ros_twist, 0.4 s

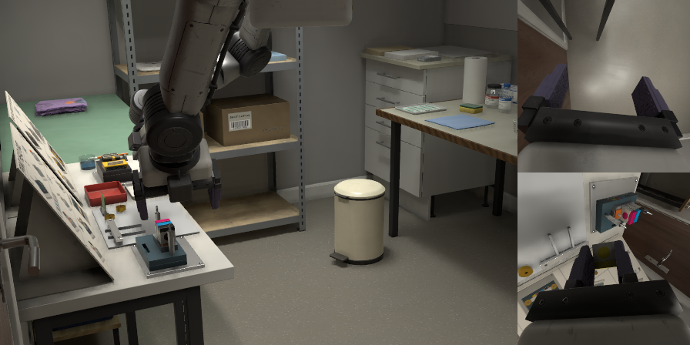R 359 -158 149, -20 65 -73, -56 54 63, 31. L 182 394 274, 12 -54 -83, -96 -29 5, 94. Base. Camera -18 1306 601, 8 -95 -30, -100 -7 -4

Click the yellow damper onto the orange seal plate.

right_twist: {linear: {x: -0.035, y: 0.125, z: 0.000}, angular: {x: 0.21, y: -1.01, z: 1.36}}
right_gripper: {position: 0.000}
left_twist: {linear: {x: 0.000, y: 0.000, z: 0.000}, angular: {x: 0.00, y: 0.00, z: 0.00}}
left_gripper: {position: 0.094}
cmd_vel: {linear: {x: 0.000, y: 0.000}, angular: {z: 0.000}}
